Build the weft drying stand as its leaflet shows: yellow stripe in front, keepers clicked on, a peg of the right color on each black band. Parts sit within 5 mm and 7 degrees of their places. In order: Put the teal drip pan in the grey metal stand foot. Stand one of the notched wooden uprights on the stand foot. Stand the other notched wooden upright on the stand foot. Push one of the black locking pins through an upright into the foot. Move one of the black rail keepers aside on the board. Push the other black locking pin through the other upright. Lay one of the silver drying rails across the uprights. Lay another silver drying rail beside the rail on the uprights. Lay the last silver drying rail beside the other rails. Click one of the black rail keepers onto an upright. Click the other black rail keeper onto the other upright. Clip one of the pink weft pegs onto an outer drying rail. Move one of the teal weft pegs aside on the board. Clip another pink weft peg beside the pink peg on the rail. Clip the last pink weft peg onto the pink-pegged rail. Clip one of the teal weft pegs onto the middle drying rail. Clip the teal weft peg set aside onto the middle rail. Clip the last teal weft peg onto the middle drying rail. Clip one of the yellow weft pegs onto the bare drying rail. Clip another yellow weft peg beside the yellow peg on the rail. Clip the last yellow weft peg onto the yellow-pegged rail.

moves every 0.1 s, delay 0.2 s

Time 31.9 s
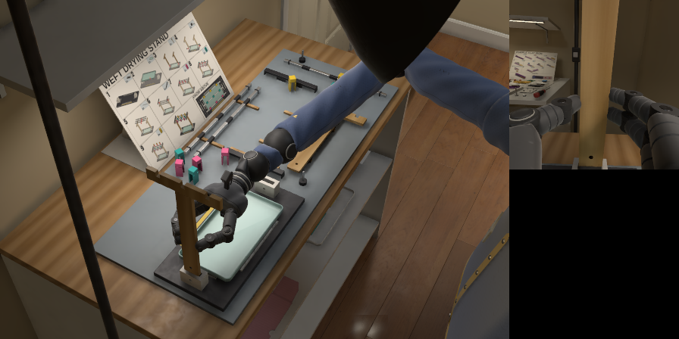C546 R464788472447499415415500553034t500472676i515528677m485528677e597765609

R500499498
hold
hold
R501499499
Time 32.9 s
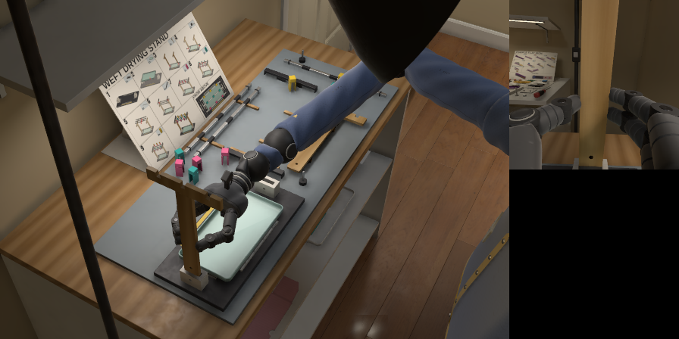C546 R464787472447499415415500553034t500472676i515528677m485528677e597765609

hold
R501497499502500500500
R501496500503500499500
R501496500503500499500
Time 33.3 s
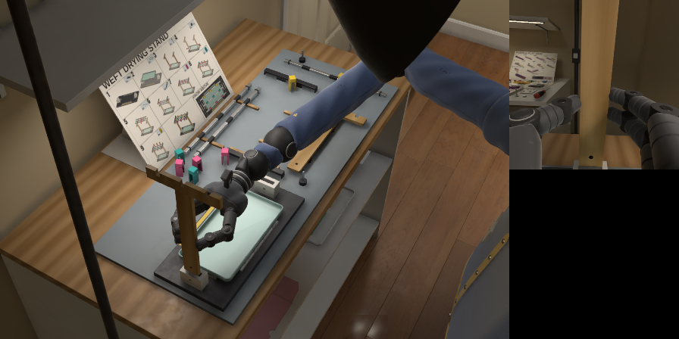C546 R464786472447500415415500553034t500472676i515528677m485528677e597764609

hold
hold
hold
hold
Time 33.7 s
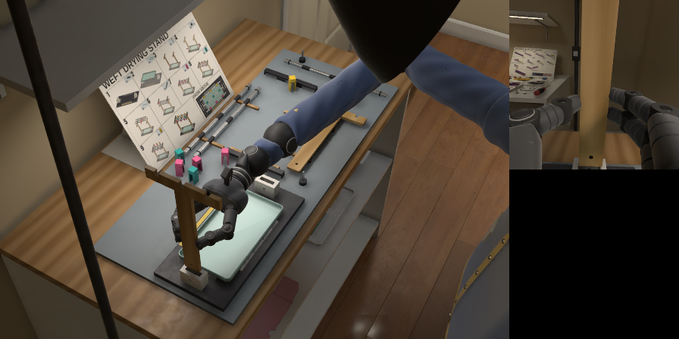C546 R464786472447503415415500553034t500472676i515528677m485528677e597762610

R500498498500500499500
hold
R501498498500500499500
R501499498
hold
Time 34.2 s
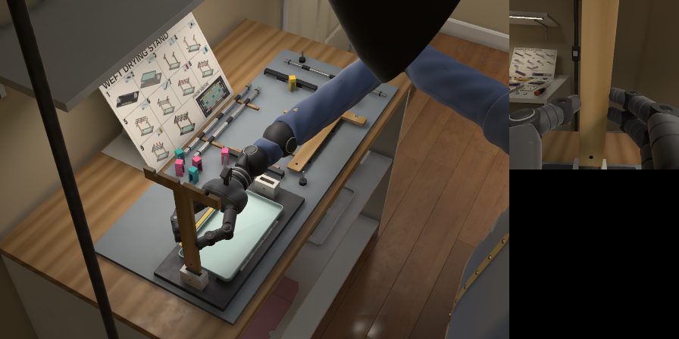C546 R464786472447503415415501553034t500472676i515528677m485528677e597762610

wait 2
R501501498
R501503498
R501504499
R500504499
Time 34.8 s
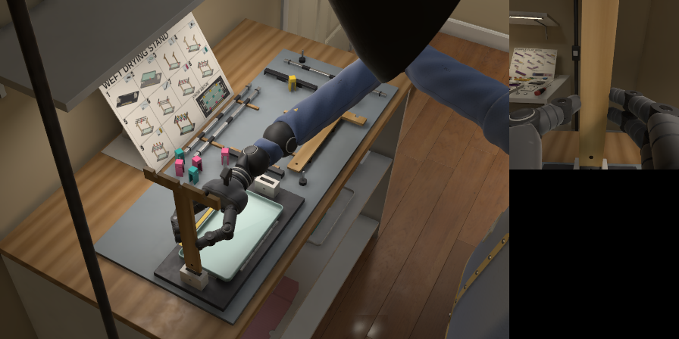C546 R464786472447503415415501553034t500472676i515528677m485528677e597762610

R500504499
R501505499
R500499499
R500498499500500500500
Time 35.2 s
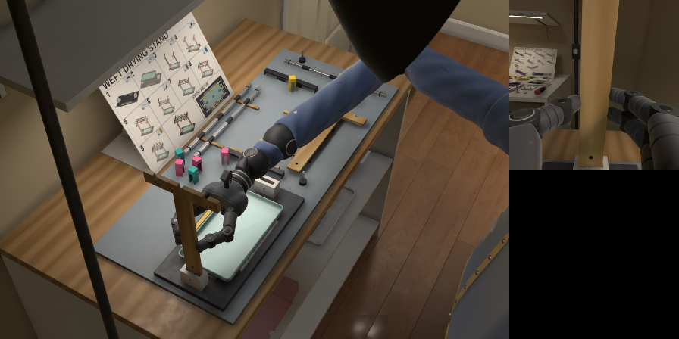C546 R464788472447503415415501553034t500471676i515528677m485528677e597763609

hold
hold
hold
hold
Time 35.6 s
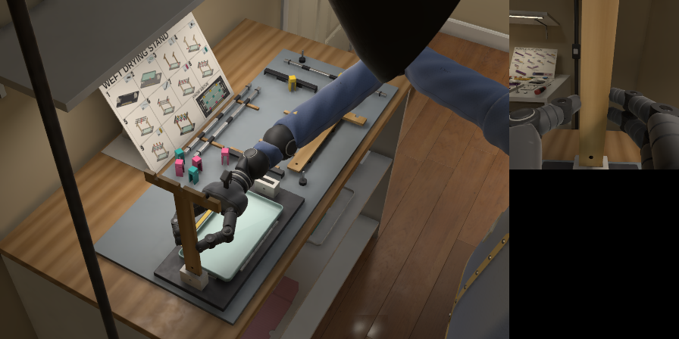C546 R464788472447503415415501553034t500472676i515528677m485528677e597764609

R500496498
R500495498
hold
hold
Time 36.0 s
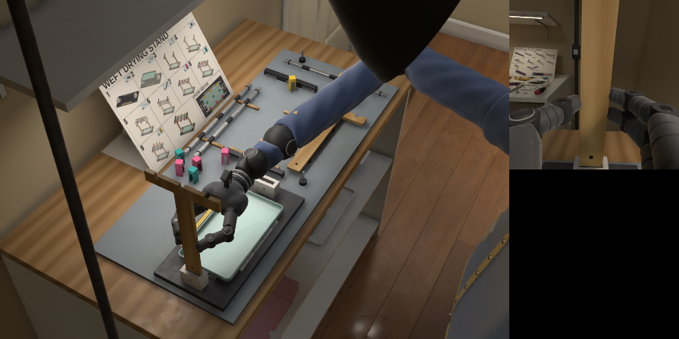C546 R464787472447503415415501553034t500472676i515528677m485528677e597764609

R501498498
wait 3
R500499499
R500499500
R501501500
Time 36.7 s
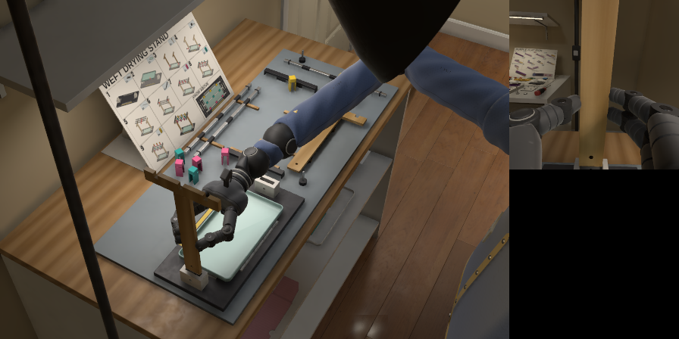C546 R464786471447503415415501553034t500471676i515528677m485528677e597763609

R501503500
R501504499
R500504499
R500505498
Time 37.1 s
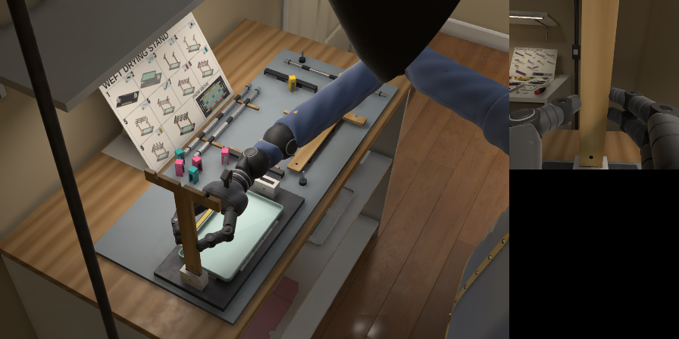C546 R464788472447503415415501553034t500472676i515528677m485528677e597764609

R501505498
R501505499
R501505499
R501505499
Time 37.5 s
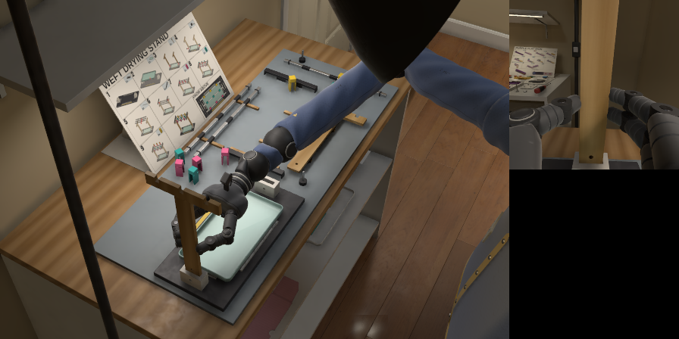C546 R464790472447503415415501553034t500471676i515528677m485528677e597765609

R500504498
R500504498e499501499
R501504498e499501499
R501504499e501503500
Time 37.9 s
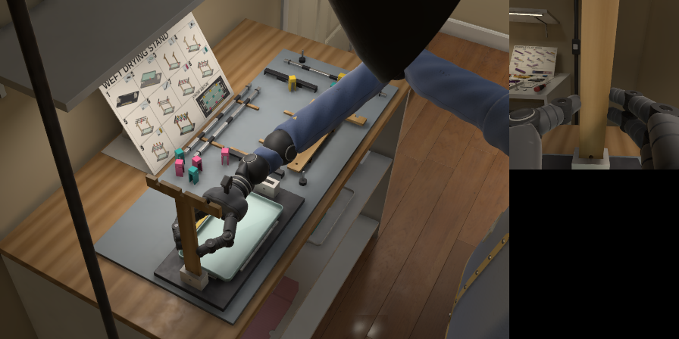C546 R464793472447503415415501553034t500471676i515528677m485528677e597767609

R501505499e501506499
R501505499e500504499
R501505499e500503499
R500505499e500504499
